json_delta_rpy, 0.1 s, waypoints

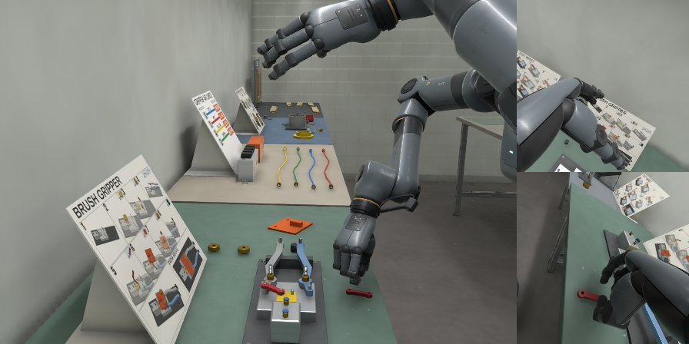R 394 -134 35, -1 0 -100, 59 81 -1, 10, tips 17 28 107, 26 65 109, 6 44 75, -13 40 66. L 540 2 500, 49 -68 -55, -80 -60 4, 96, tips 17 13 122, 29 -106 123, 6 -107 125, -18 -107 121. Base. Camera 599 853 505, 0 -97 -23, -100 0 0

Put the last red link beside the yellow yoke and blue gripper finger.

{"right": {"position": {"x": -2.1, "y": -0.1, "z": -10.0}, "thumb": {"thumb_x": 0.0, "thumb_y": 0.3, "thumb_z": 0.1}, "index": {"index_x": -0.2, "index_y": 0.1, "index_z": 0.0}, "middle": {"middle_x": 0.0, "middle_y": 0.0, "middle_z": 0.1}, "ring": {"ring_x": -0.2, "ring_y": 0.0, "ring_z": 0.1}}, "left": {"position": {"x": -0.5, "y": -0.7, "z": -0.5}}, "base": {"forward": -0.6, "left": 0.0, "turn_left": 0.0}}
